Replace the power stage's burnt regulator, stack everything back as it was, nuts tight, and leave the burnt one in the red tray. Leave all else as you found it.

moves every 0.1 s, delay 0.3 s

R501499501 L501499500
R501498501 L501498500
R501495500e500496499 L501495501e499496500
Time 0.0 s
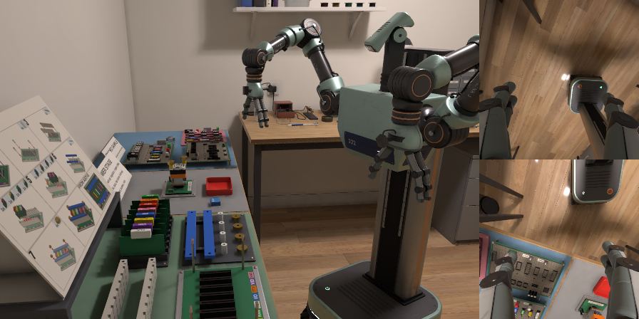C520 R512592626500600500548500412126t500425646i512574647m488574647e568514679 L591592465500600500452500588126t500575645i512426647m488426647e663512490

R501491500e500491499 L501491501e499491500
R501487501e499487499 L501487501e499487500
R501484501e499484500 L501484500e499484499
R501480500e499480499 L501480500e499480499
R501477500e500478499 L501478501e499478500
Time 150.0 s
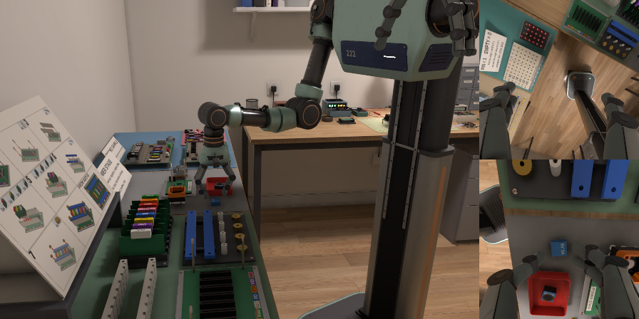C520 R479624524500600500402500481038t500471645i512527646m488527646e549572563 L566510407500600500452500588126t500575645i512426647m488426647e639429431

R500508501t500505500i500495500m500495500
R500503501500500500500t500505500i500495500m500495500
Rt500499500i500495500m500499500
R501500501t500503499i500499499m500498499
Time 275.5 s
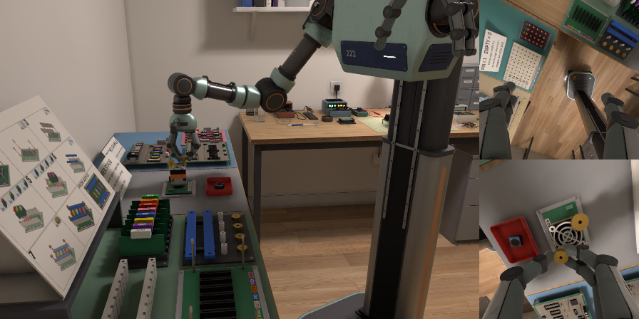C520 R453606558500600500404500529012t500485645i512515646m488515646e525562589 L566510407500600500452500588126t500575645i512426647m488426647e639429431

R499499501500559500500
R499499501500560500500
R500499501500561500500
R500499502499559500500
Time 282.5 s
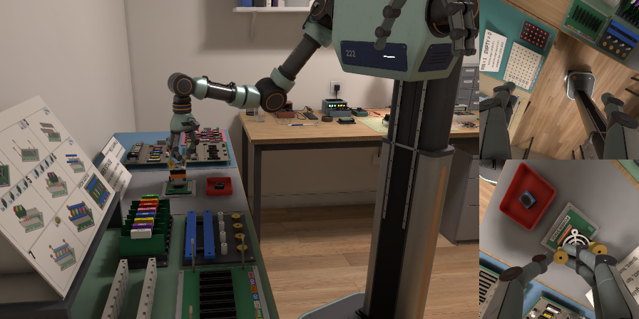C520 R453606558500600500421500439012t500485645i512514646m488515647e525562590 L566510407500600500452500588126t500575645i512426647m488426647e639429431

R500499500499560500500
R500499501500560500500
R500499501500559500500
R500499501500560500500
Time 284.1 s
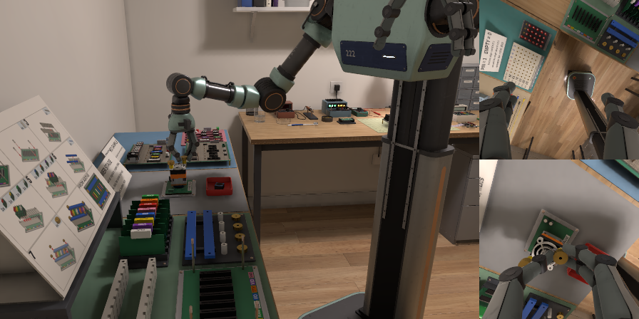C520 R452607558500600500581500558012t500485645i512513645m488515647e524561589 L566510407500600500452500588126t500575645i512426647m488426647e639429431

Rt500504499i500499500m500496499
R502498500500499500500t500499500i500501500m500501500
R502499500500495500500t500498500i500502500m500502500
R502499500500490500500t500497500i500503500m500503500
R501499500500478500500t500496500i500504500m500504500
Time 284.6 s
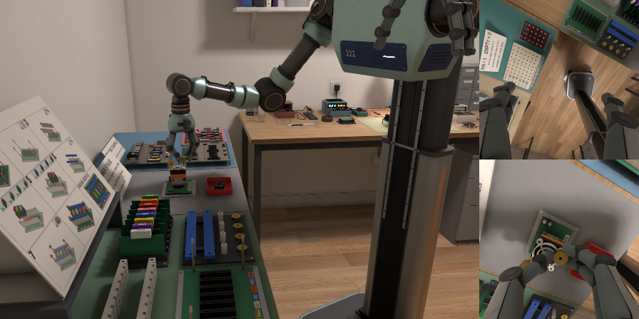C520 R452607558500600500583500556013t500484645i512513646m488515647e524561589 L566510407500600500452500588126t500575645i512426647m488426647e639429431

R501499500500465500500t500496500i500505500m500504500
R501499500500454501500i500505501
R502499500499447501500
R502499501500442500500
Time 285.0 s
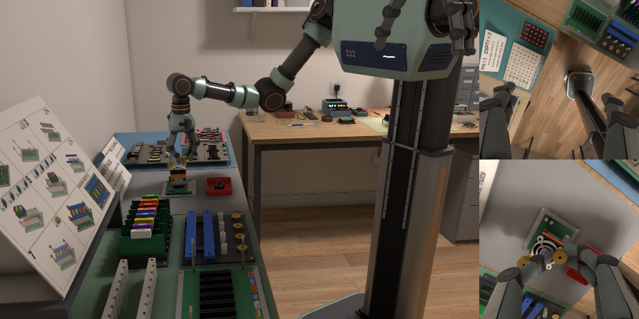C520 R452606558500600500572500569019t500481646i512516646m488518647e524561589 L566510407500600500452500588126t500575645i512426647m488426647e639429431

R502499501500443500500
R502499501500442500500
R502499501500441501500
R501499501500442501500
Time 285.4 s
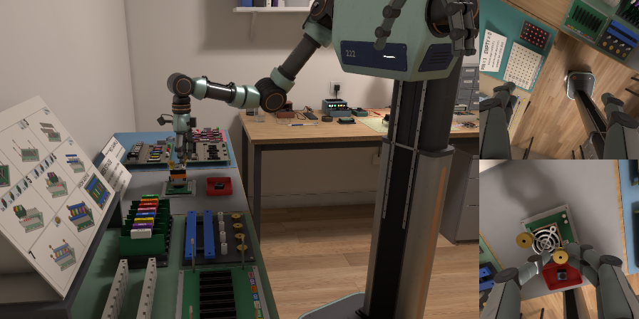C520 R452606557500600500507500600026t500478646i512521647m488521647e525562589 L566510407500600500452500588126t500575645i512426647m488426647e639429431

R501500501500441500500
R501499502500442500500
R501499502500442500500
R501499502500441500500
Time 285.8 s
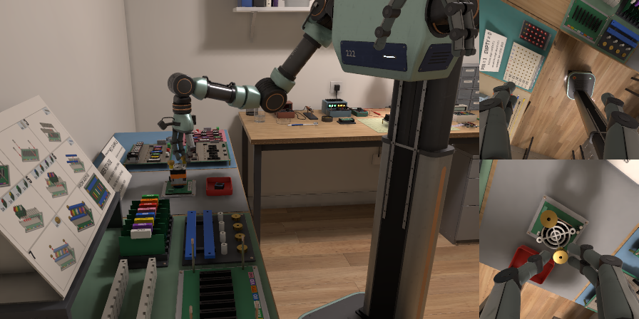C520 R453606557500600500431500572026t500478646i512521647m488521647e525562589 L566510407500600500452500588126t500575645i512426647m488426647e639429431

R501500501500442500500
R501499501500441501500
R501499502500441501500
R500499502500442500500
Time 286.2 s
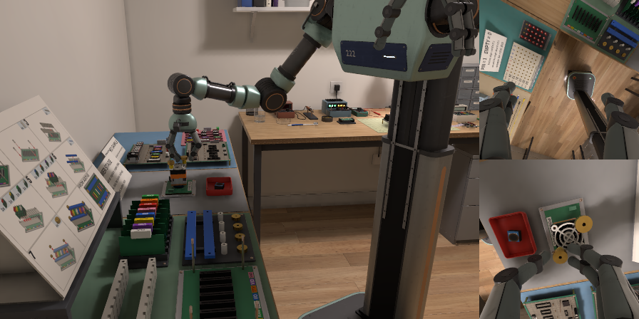C520 R453607558500600500400500497026t500478646i512521647m488521647e525562589 L566510407500600500452500588126t500575645i512426647m488426647e639429431

R500499501500441500500
R500499501500443500500
R500499501500450500500
R500499501500458500500
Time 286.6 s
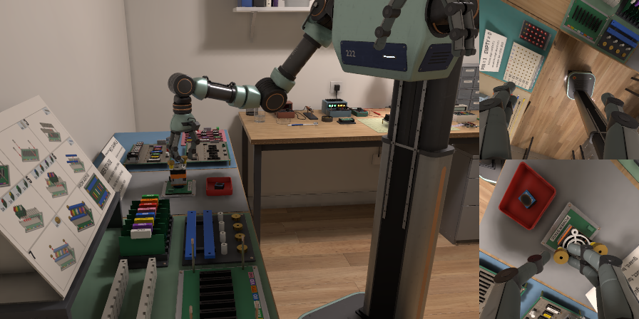C520 R453607558500600500436500423026t500478646i512521647m488521647e525562590 L566510407500600500452500588126t500575645i512426647m488426647e639429431

R500499500500476501500
hold
R501499500500499500500
R501499501
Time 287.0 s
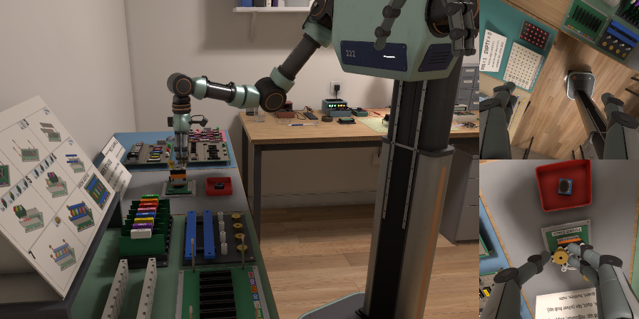C520 R453607558500600500503500400026t500478646i512521647m488521647e524561590 L566510407500600500452500588126t500575645i512426647m488426647e639429431

Rt500505500i500495500m500495500
Rt500506500m500494500
R501500501500501500500t500506500i500495500m500494500
R501499501500502500500t500506500i500494500m500494500
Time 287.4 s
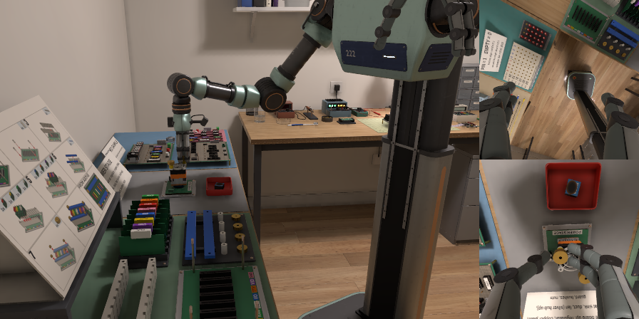C520 R452607558500600500511500401026t500478646i512521647m488521647e525561590 L566510407500600500452500588126t500575645i512426647m488426647e639429431

R501499500500503500500t500506500i500494500m500499500
R501499500500504500500t500506498i500496499m500494498
R501500501500507500500t500516492i500488495m500486494
R501500501500516500500t500521489i500485493m500483493
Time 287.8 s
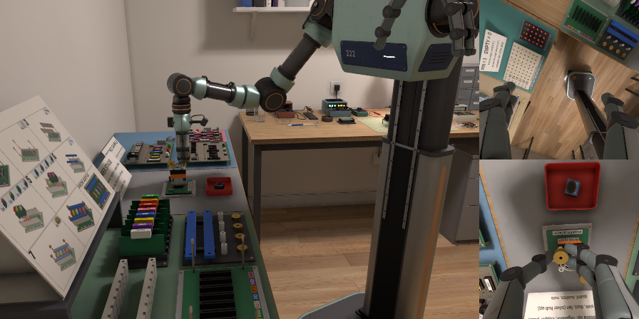C520 R452607558500600500509500400015t500484646i512516647m488516648e525561590 L566510407500600500452500588126t500575645i512426647m488426647e639429431

R501499500500525500500t500520490m500484493
R502499500500532500500t500522489i500483492m500481492
R501499500500535500500t500524487i500481491m500479491
R501499500500529500500t500526486i500480491m500477490
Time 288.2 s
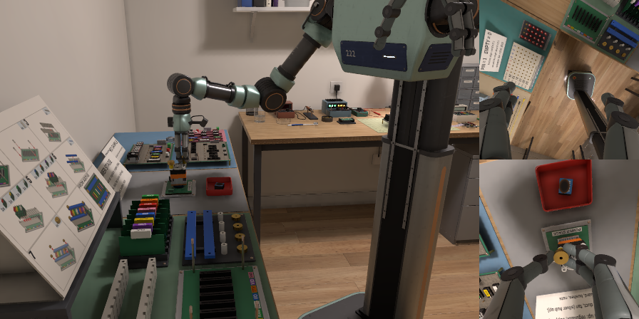C520 R453607559500600500492500400011t500486645i512514647m488515647e525561590 L566510407500600500452500588126t500575645i512426647m488426647e639429431

R501498500500521500500t500528484i500479490
R501499500500515500500
R501499500500513500500
R501498500500513501500
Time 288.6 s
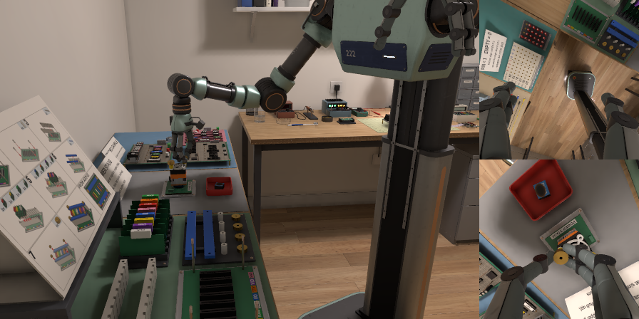C520 R453607558500600500451500413010t500486645i512513646m488514647e525562590 L566510407500600500452500588126t500575645i512426647m488426647e639429431

R501498500500514501500
R501499500499514500500
R501499500499514500500
R500498500500513500500
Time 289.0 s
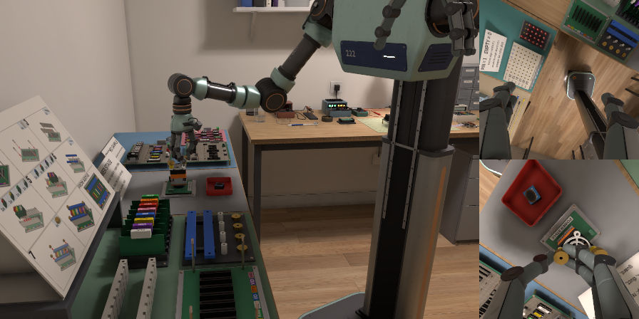C520 R453607558500600500435500424010t500486645i512513646m488514647e525562590 L566510407500600500452500588126t500575645i512426647m488426647e639429431

R500498500500513500500
R500498500500514500500
R501499500500499500500
hold
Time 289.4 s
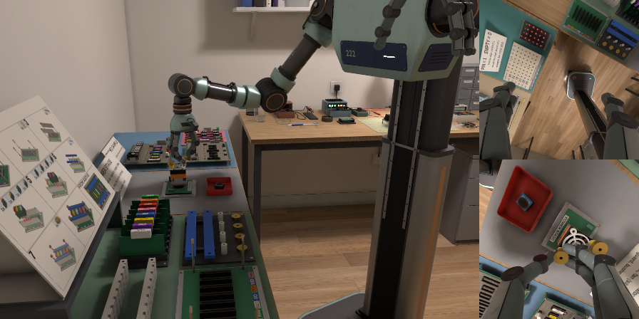C520 R453607558500600500422500438010t500486645i512513646m488514647e525562590 L566510407500600500452500588126t500575645i512426647m488426647e639429431

hold
hold
hold
R501499500500510500500t500526486i500480491m500478490
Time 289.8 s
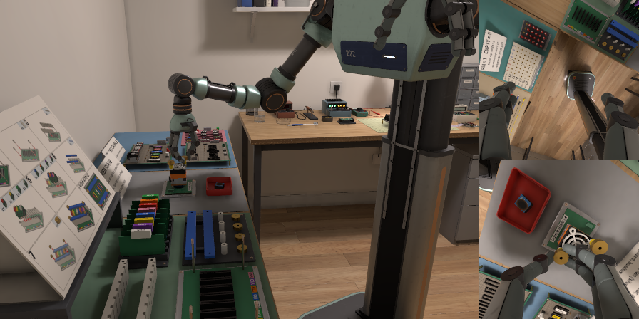C520 R453607558500600500421500439010t500486645i512513646m488514647e525562590 L566510407500600500452500588126t500575645i512426647m488426647e639429431

R501499500500521500500t500521490i500484494m500483493
R501499500500530500500i500484493
R501499500500535500500t500524487i500482492m500480491
R500499500500538500500t500526486i500480491m500478490
R500499500500538500500t500528484i500479490m500477489
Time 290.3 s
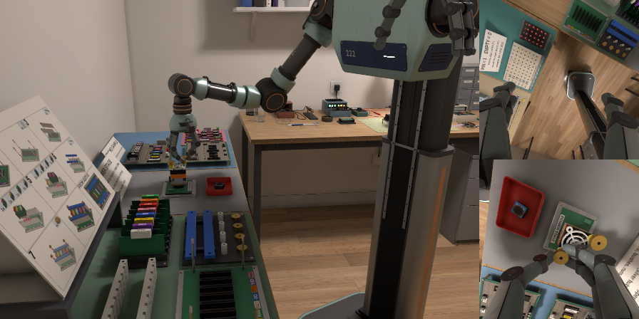C520 R453607558500600500411500455011t500486645i512514646m488514647e525562590 L566510407500600500452500588126t500575645i512426647m488426647e639429431

R500499499500539500500
R500499500500538500500
R500499500499539500500
R500499500499539500500
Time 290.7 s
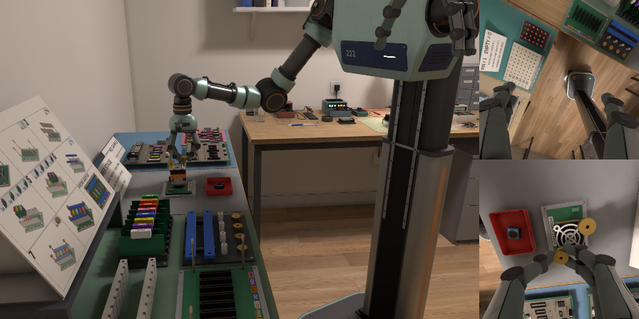C520 R453607558500600500400500506010t500486645i512513646m488514647e525562589 L566510407500600500452500588126t500575645i512426647m488426647e639429431

R500499501500539499500
R501499501500539499500i500483492m500474488
R501499502500539500500t500527485i500486494
R502499503500539500500i500488494m500472487
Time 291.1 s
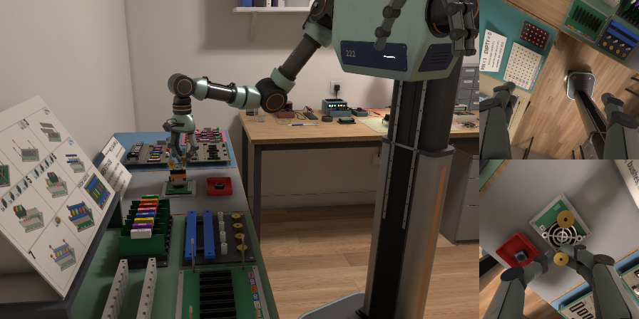C520 R453607557500600499418500557010t500486645i512510645m488516647e525562589 L566510407500600500452500588126t500575645i512426647m488426647e639429431

R502498503500539499500
R503498503500538499500i500491495m500470485
R503497503500534500500i500493497m500469485
R504496504501526500500
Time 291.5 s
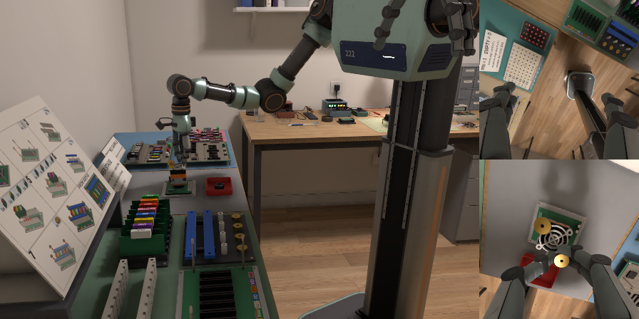C520 R452607556500600499460501592007t500488644i512506644m488517648e525562589 L566510407500600500452500588126t500575645i512426647m488426647e639429431

R504496504501515499500i500497499m500468484
R504496503501506499500
hold
Ri500499499m500468483
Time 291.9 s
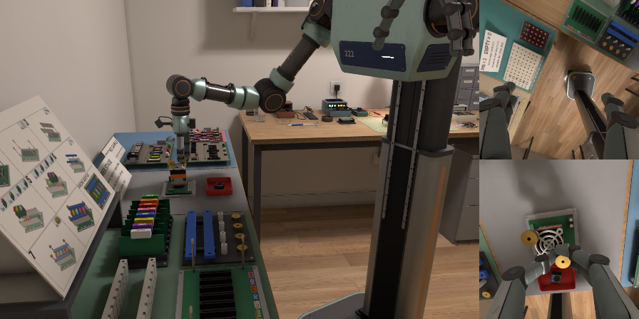C520 R451608556499600499502501600003t500489644i512502643m488517648e525562589 L566510407500600500452500588126t500575645i512426647m488426647e640429431

Rt500518491i500499500m500475489
R505495503t500506497i500499500m500491497
Rt500499500i500501500m500501500
R505495503t500498500i500502500m500502500
R505495503t500498500i500504500m500503499
R505495503t500497499i500505500m500503499
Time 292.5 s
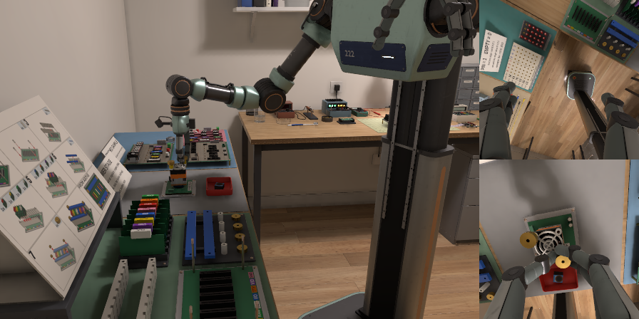C520 R451608556499600499504501600004t500489644i512502643m488518648e525562589 L566510407500600500452500588126t500575645i512426647m488426647e640429431

R505495502t500487500i500521502m500509498
R505492501t500480500i500526503m500511499
R505487501t500484501i500532503m500508499
R504478501500500502500t500493501i500520502
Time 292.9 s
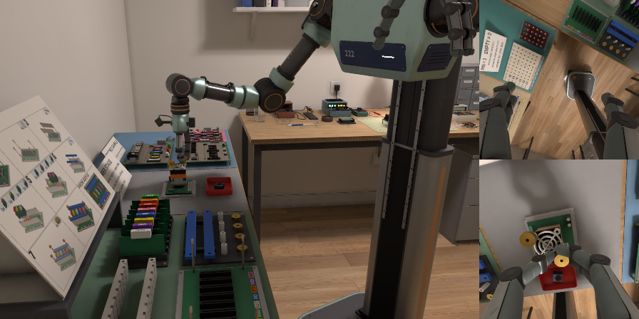C520 R451607557499600499505501600011t500485645i512504643m488521648e524561589 L566510407500600500452500588126t500575645i512426647m488426647e640429431

R504469502499500505500i500506501
R508461503498500507500t500501500i500497500
R513456503498500508500i500495500
R514457504498500507500
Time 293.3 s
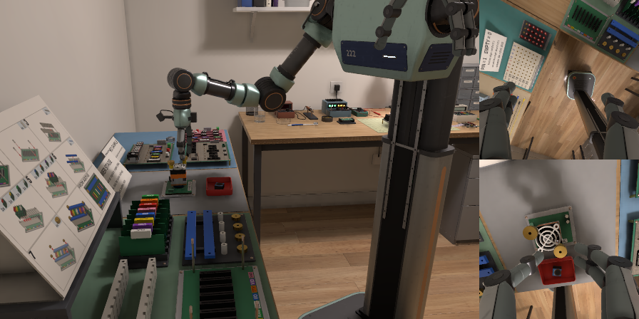C520 R453601557499600500505500600048t500467645i512534646m488531647e524561590 L567510407500600500452500588126t500575645i512426647m488426647e639429431

R512463503498500506500
R508474502499499505500
R505484501499499503500
R502493502
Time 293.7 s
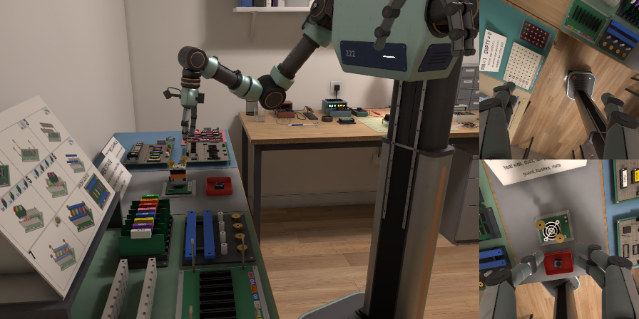C520 R457584558488599498505503600046t500468645i512531646m488531647e525560598 L566510407500600500452500588126t500575645i512426647m488426647e639429431

R501497501
hold
hold
hold
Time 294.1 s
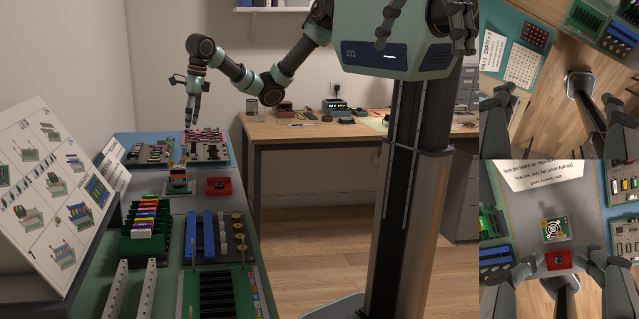C520 R459577558483598496504505600046t500468645i512531646m488531647e525558602 L566510407500600500452500588126t500575645i512426647m488426647e639429431

hold
hold
hold
hold
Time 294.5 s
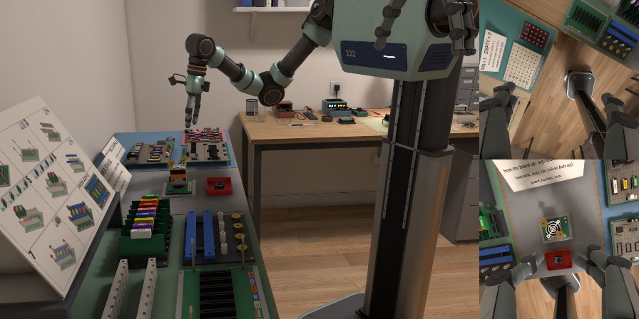C520 R459577558483598496504505600046t500468645i512531646m488531647e524558601 L566510407500600500452500588126t500575645i512426647m488426647e639429431

hold
hold
hold
hold
